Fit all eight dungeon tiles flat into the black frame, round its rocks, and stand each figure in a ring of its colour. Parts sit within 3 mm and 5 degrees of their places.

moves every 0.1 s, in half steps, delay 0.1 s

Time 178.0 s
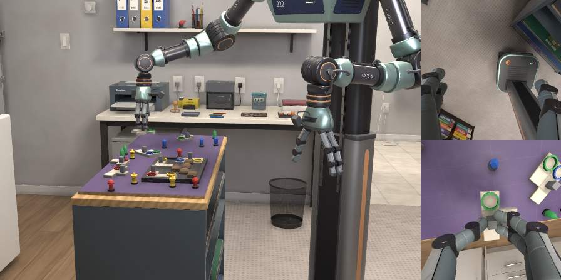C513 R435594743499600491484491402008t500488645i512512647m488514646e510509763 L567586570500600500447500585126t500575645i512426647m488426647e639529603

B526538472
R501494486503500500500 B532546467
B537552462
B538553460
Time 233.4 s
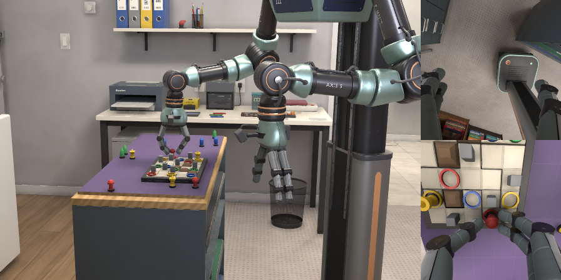C513 R468604681497600500400497502022t500480646i512519647m488519647e544527703 L533586521500600500470500595126t500575645i512426647m488426647e611529535

Rm500501500
hold
R503492500
R501486502
R498470501
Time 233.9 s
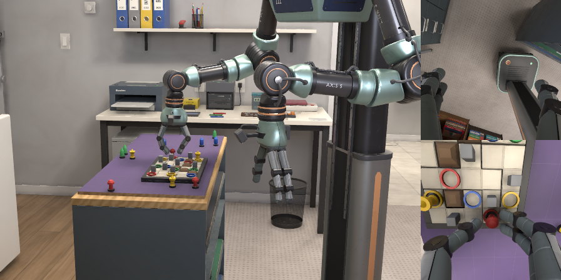C513 R468603681497600500400497502026t500478646i512521647m488521647e544527704 L533586521500600500470500595126t500575645i512426647m488426647e611529535

R491458502500502500500
R467458511500510500500
R439474519500518500500
R409486530500526500500
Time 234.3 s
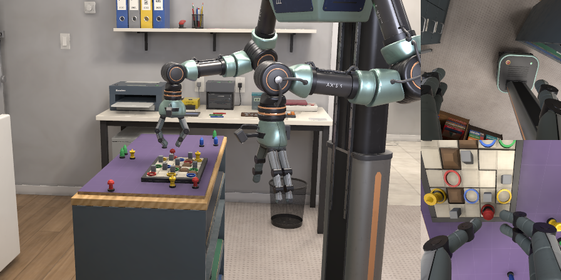C513 R466597682497600500400497504026t500478646i512521647m488521647e542525707 L533586521500600500470500595126t500575645i512426647m488426647e611529535

R393496533500530500500
R387508535501532502500
R393518533501530502500
R419524526501524502500
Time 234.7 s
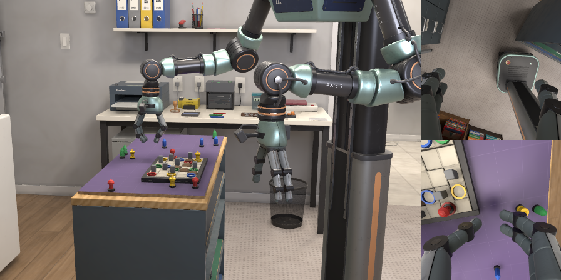C513 R445596688497600500403497524026t500478646i512521647m488521647e524524701 L533586521500600500470500595126t500575645i512426647m488426647e611529535

R447524515501516502500
R477518507
hold
R504498502
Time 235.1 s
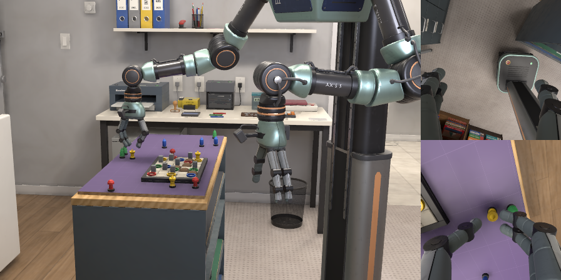C513 R432601692497600501407497536026t500478646i512521647m488521647e511522694 L533586521500600500470500595126t500575645i512426647m488426647e611529535

hold
R503500500t500504500i500496500m500495500
R503514500t500505500i500495500m500494500
R504528499t500505500i500495500m500494500
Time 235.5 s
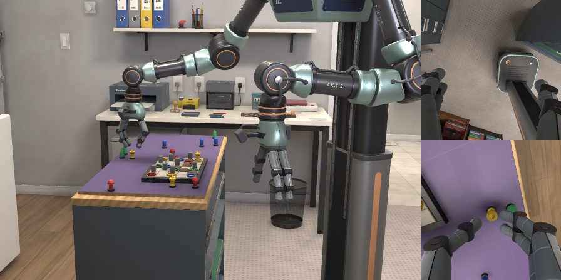C513 R432601692497600501407497536024t500479646i512520647m488520647e511522694 L533586521500600500470500595126t500575645i512426647m488426647e611529535

R504530499t500505500i500495500m500494500
R503522500t500505500i500495500m500494500
R501510502t500505500i500495500m500494500
Rt500502499i500499499m500498499
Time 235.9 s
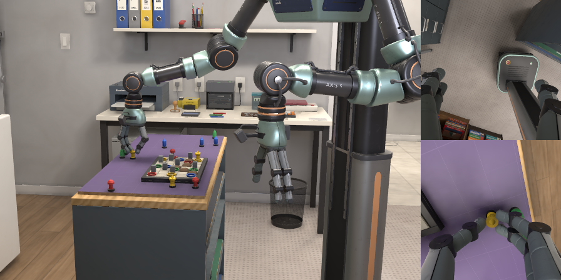C513 R433607692497600501407497536012t500485646i512514647m488513647e510522691 L533586521500600500470500595126t500575645i512426647m488426647e611529535

Rt500505498i500497499m500497498
hold
R502494499t500504498i500497499
R503484500
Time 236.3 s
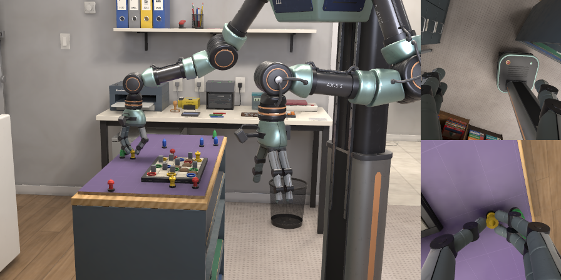C513 R433607692497600501407497536010t500485646i512514647m488512647e510522691 L533586521500600500470500595126t500575645i512426647m488426647e611529535

R503466500
R504448499
R516436491498508501500
R535434480498518501500
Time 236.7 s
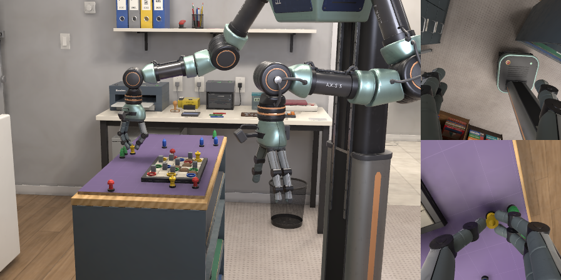C513 R433601692497600502407496536011t500485645i512514647m488512647e512522694 L533586521500600500470500595126t500575645i512426647m488426647e611529535

R562454461500532500500
R583480446499542498500
R596496437499550498500
R595502438500550500500
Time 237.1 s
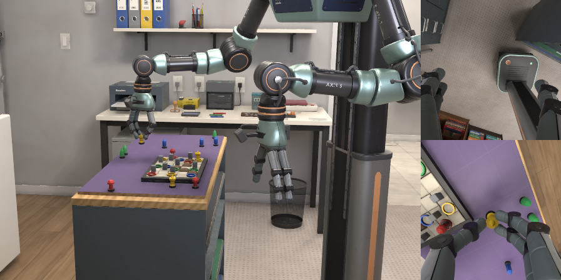C513 R444592685496600502416496554011t500485645i512514647m488512647e524525699 L533586521500600500470500595126t500575645i512426647m488426647e611529535

R578514450500542500500
R556526464499530498500
R528538481499516498500
R512542492
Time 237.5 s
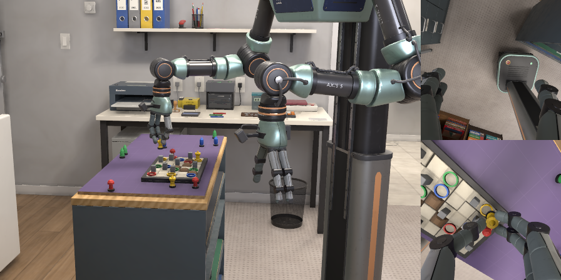C513 R460595674497600503435496576011t500485645i512514647m488512647e537529697 L533586521500600500470500595126t500575645i512426647m488426647e611529535

R503530500
hold
hold
hold
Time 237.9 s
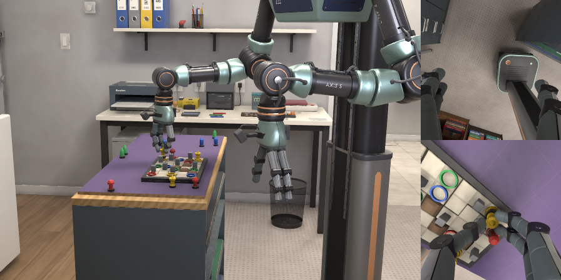C513 R461601674498600502437497577011t500485645i512514647m488512647e538530694 L533586521500600500470500595126t500575645i512426647m488426647e611529535

hold
R500500503
R498504504
R498506501
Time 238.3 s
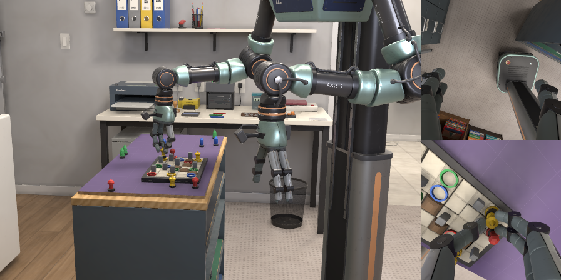C513 R461601674498600502437497577011t500485645i512514647m488512647e538530694 L533586521500600500470500595126t500575645i512426647m488426647e611529535

R500508500
R502508499
R502506499
hold
